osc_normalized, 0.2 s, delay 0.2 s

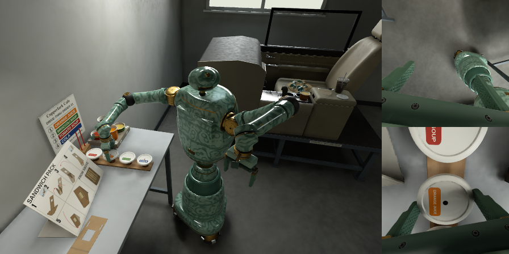R 511 -382 70, 0 1 -100, -66 -76 0, 96. L 353 448 371, 0 0 -100, 0 -100 0, 110. Base. Camera 955 739 1072, -60 -55 -58, -68 73 1

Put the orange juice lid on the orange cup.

[-0.105, -0.141, 0.212, 0.000, 0.000, 0.000, -0.69, 0.000, 0.000, 0.000, 0.000, 0.000, 0.000, -1.00, 0.000, 0.000, 0.000]
